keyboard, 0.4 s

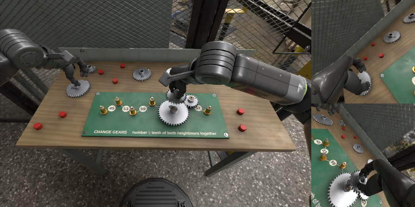R 75 384 328, 1 100 0, -34 1 94, 19, tips 15 29 124, 24 63 126, 6 64 125, -10 42 56, -22 42 51. L -297 395 409, 1 100 0, -14 0 -99, 36, tips 15 -22 124, 24 -72 125, 7 -72 125, -10 -40 66, -22 -39 59. Base. Head 0 50. Camera 483, 0 81 59, 100 0 0

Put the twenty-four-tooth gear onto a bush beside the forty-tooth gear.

R> a77 f7 w17 q5 x15 L> a56 f29 w29 q3 j1
